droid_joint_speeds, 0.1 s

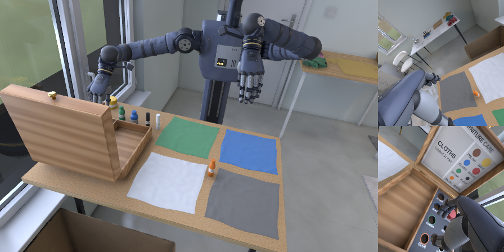R joints -6 72 22 104 63 -74 20, 480 -538 968, 1 0 -100, 97 -24 1, 44, tips 15 18 124, 23 76 125, 6 77 125, -10 40 66, -22 39 60. L joints 110 12 -81 75 73 -91 62, 611 -8 1175, 0 0 -100, -100 0 0, 96, tips 15 12 123, 21 -106 124, 4 -106 125, -13 -107 122, -28 -104 102. Torso joints 660. Base. Camera 1401 -194 1569, -81 2 -58, -4 99 9

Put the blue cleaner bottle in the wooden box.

[-0.37, -0.36, 0.55, 0.69, -0.06, -0.40, -0.04, 0.54, 0.000, 0.000, 0.000, 0.000, 0.000, 0.000, 0.000, 0.000, 0.000, 0.000, 0.000, 0.000, 0.000, 0.000, 0.000, 0.00, 0.01, 0.00, 0.01, 0.00, 0.00, 0.00, 0.00, 0.000, 0.000, 0.000, 0.000, 0.000, 0.000, 0.000, 0.000, 0.000, 0.000, 0.000, 0.000, 0.000, 0.000, 0.000, 0.000, 0.000, 0.000, 0.00]
